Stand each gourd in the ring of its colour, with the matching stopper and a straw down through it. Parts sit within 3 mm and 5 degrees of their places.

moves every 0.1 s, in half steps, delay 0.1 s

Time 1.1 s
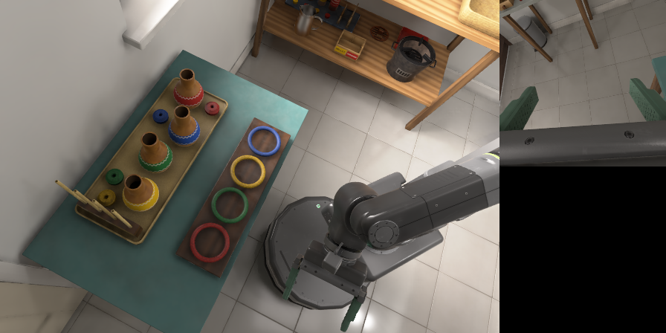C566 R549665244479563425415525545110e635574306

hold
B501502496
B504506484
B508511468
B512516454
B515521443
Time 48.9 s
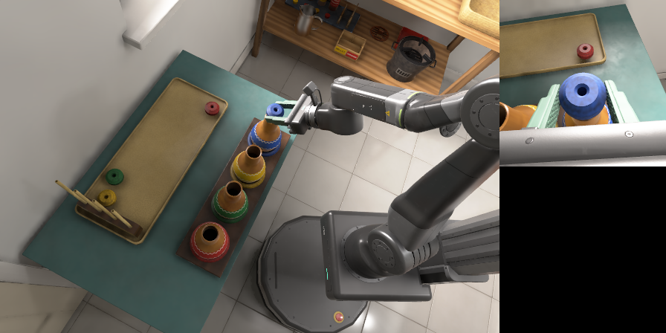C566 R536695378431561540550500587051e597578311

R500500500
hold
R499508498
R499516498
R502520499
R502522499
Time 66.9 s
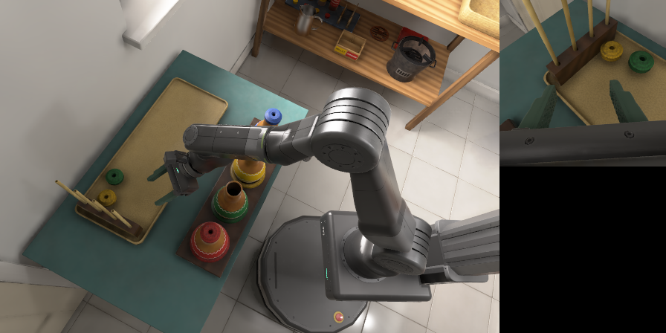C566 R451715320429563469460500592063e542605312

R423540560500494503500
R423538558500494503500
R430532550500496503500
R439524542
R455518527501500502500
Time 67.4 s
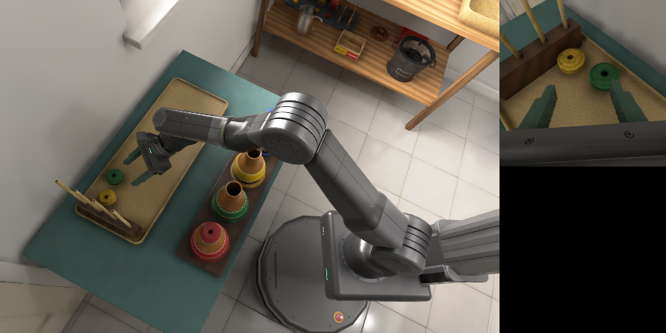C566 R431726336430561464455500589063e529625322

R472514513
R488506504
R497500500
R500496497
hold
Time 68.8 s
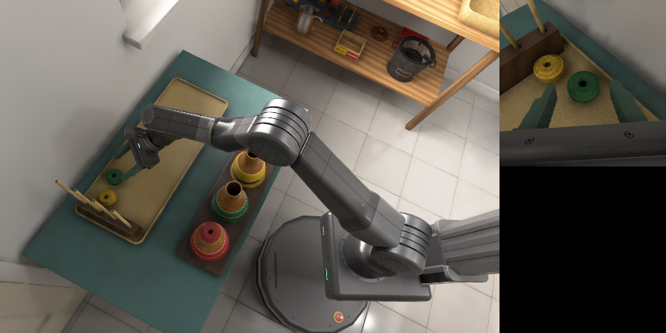C566 R425728339429561464455500589063e526629323

R481534487500498500500
R473546483
R471548484
R478538486
R487524489
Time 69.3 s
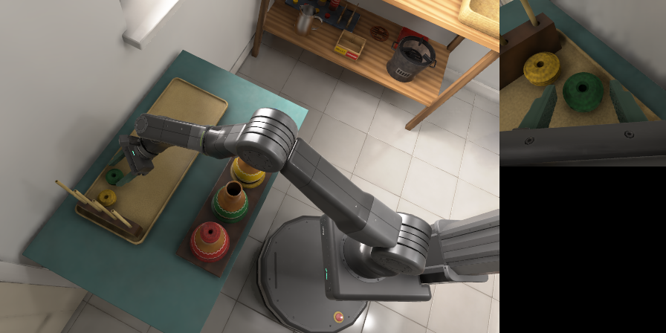C566 R418740336430561464454500589063e520640322

R495510494
hold
hold
hold
R500498497500500500460
R500498497500500500460
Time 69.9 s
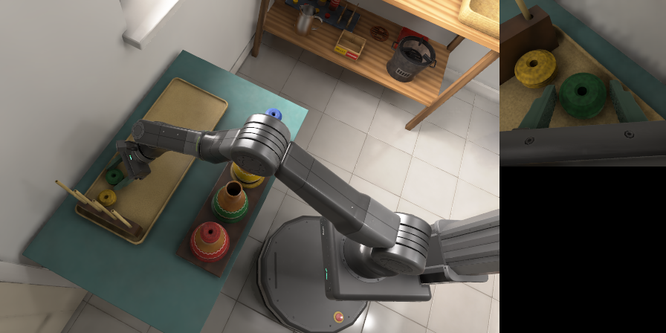C566 R417741335430561464454500589063e519642322

R502498499500500500460
R502498499500500500460
R502498499501500502490
R502498499501500502490
R503486498500500500490
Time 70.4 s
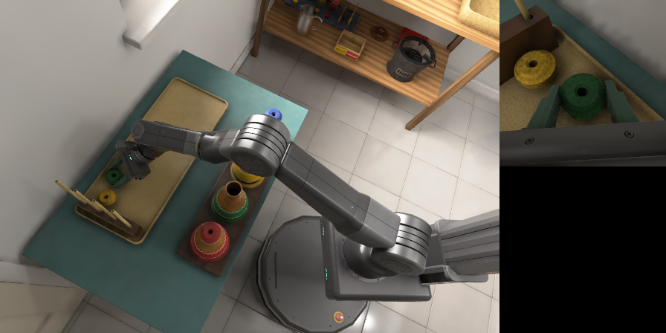C566 R417741335429561464454500589050e519642322

R504468499
R519450496500502500500
R545440490500504500500
R566432485500506500500
R579434483500508500500
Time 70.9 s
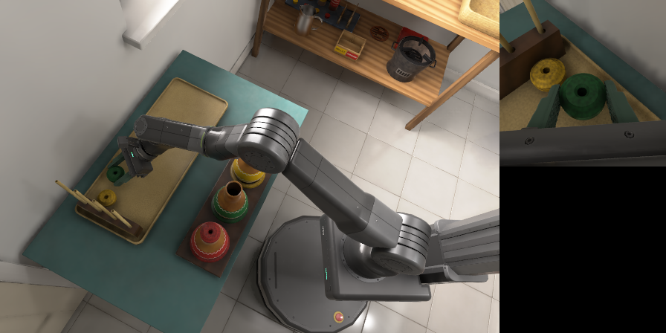C566 R426728334428561466457500590050e526626320

R586436483500510500500
R589436483500514500500
R589434483499518498500
R587434484499520498500
R587436484500520500500
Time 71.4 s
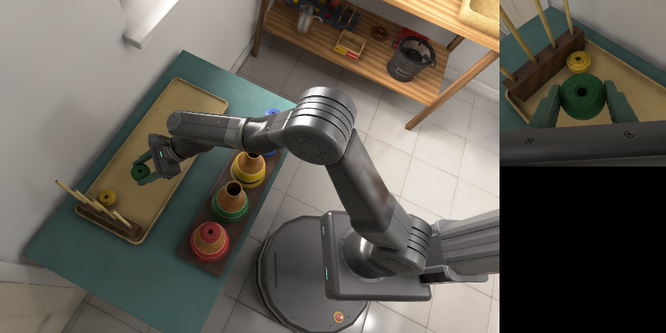C566 R447713330424561475469500595050e545602313

R590440482500520500500
R595448481500518500500
R599456480502516499500
R601462479500514497500
R602468478499512498500
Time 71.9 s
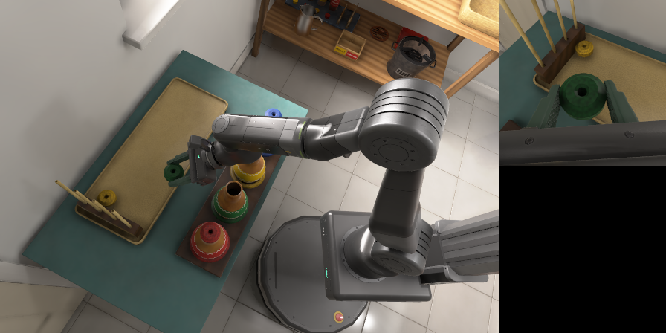C566 R472698325421561489486500599050e569584303

R605474479500510500500
R605478479500508500500
R596484480500506500500
R583490482500504500500
R564498486
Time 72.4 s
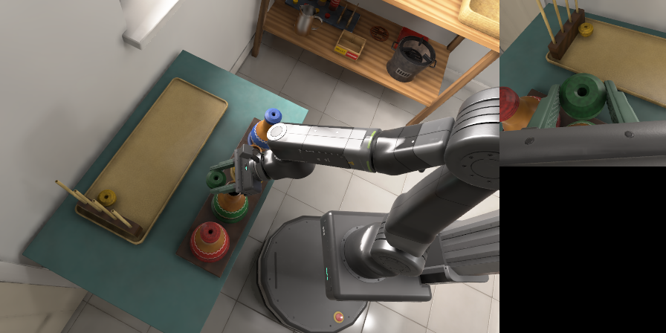C566 R500692319421561496495500600050e590576295

R540504491499502498500
R521506495
hold
hold
hold
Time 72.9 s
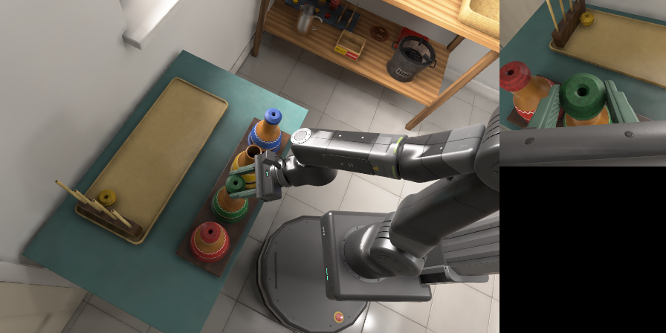C566 R507693318421561496496500600050e593575294

hold
hold
R500502500
hold
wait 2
R499508498
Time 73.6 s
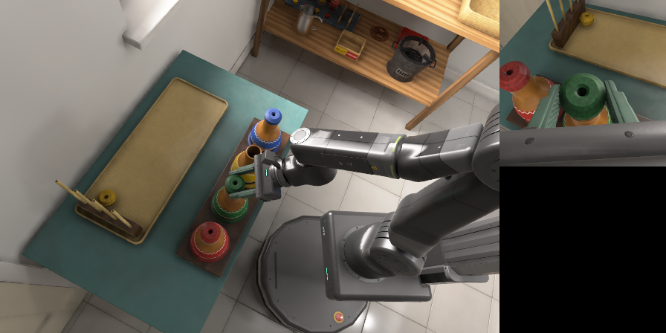C566 R507693318421561496496500600050e593575294

R499518498
R500524500
R500524500
R500522500
R502520499
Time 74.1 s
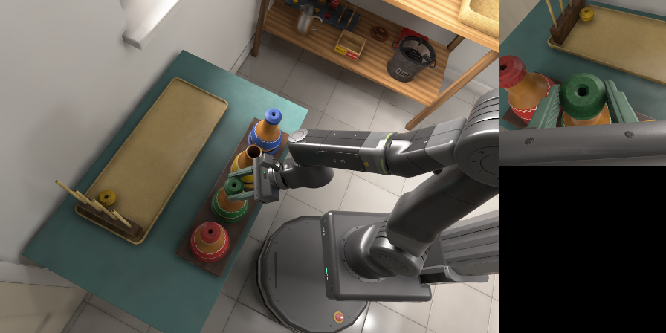C566 R507698318421561496496500600050e587577299

R502522499
R497518500
hold
R499514498
R499508498
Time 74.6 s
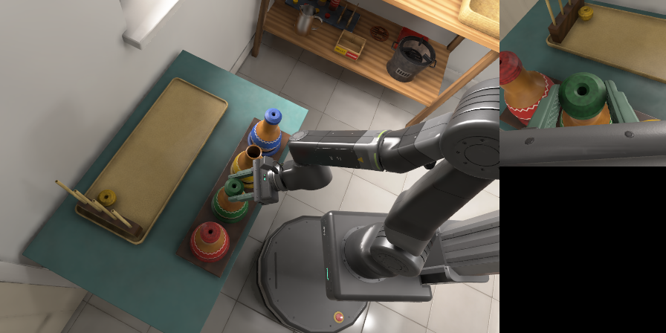C566 R507701318420560497496500600050e585578301

R499504498
R499502498
hold
hold
R500500500500500500500
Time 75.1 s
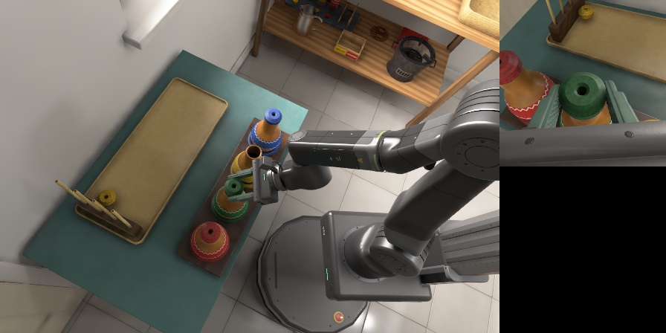C566 R507701318421561496496500600050e585578301

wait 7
R502500499500500500520
hold
hold
hold
hold
hold
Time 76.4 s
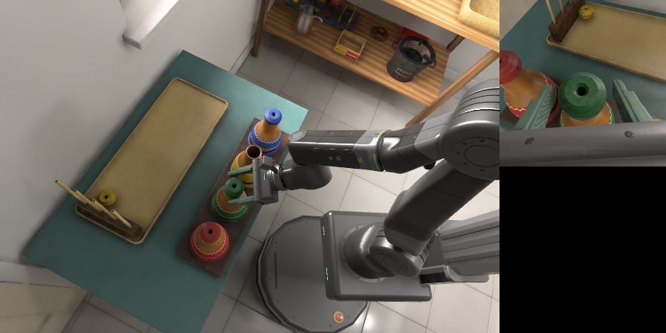C566 R507701318421561496496500600070e585578301

hold
R492494499
R478488496
R455480495500496500500
R432470497500492500500
R412470501500486500500
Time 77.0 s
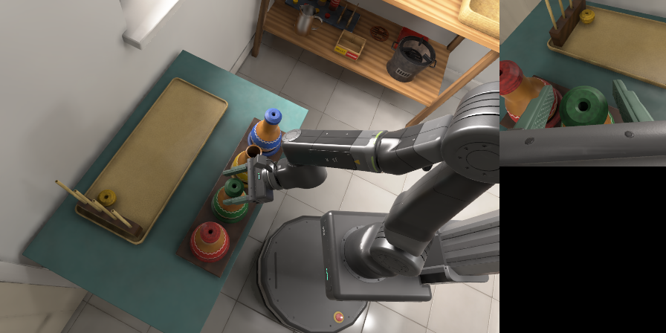C566 R500697318421561495494500600070e583578298

R400480505501480502500
R395496509500476503500
R397512510500472503500
R399526511500470503500
R402536511500468503500
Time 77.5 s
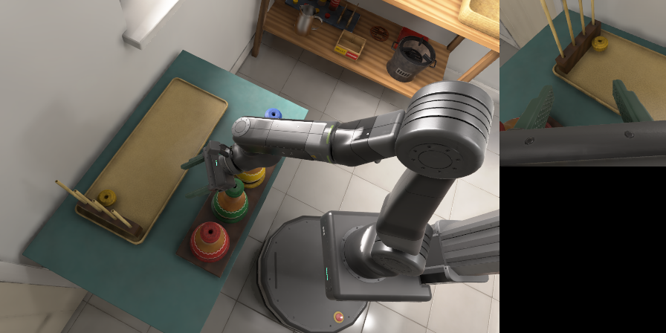C566 R472696320423560477472500596070e564587305

R408544512500470503500
R412550511500470503500
R414552510500472503500
R414554510500474503500
R414556507500476503500
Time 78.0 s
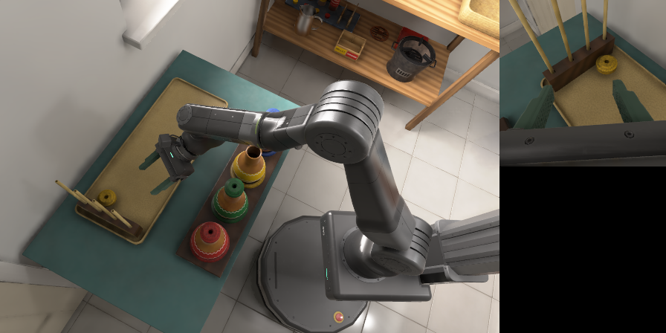C566 R446710324432559456446501584070e539609316

R415556505500478503500
R424552503500482503500
R434548501500486503500
R452538498500490503500
R471526494
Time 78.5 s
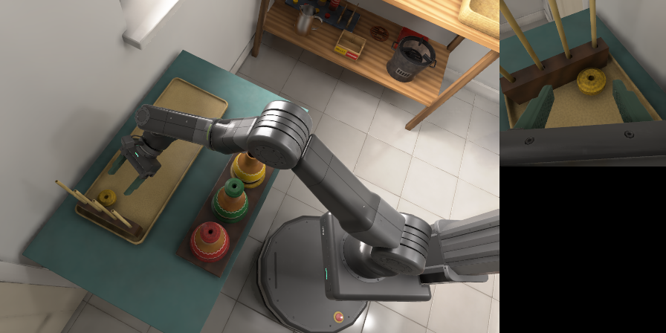C566 R425725325441558444431500573070e523633321

R485514493501498502500
hold
hold
R502496499
hold
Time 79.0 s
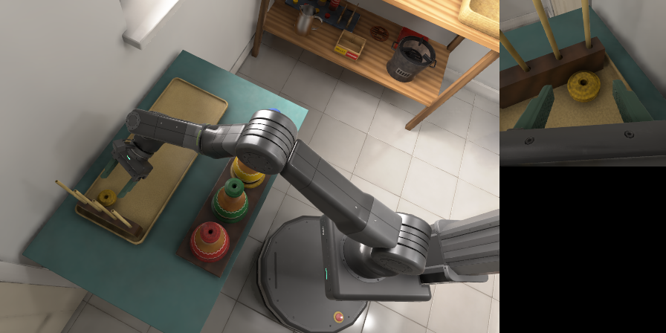C566 R422728324441557443430500572070e522636321

hold
hold
R503496498
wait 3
R493514490500500500492
R483532480
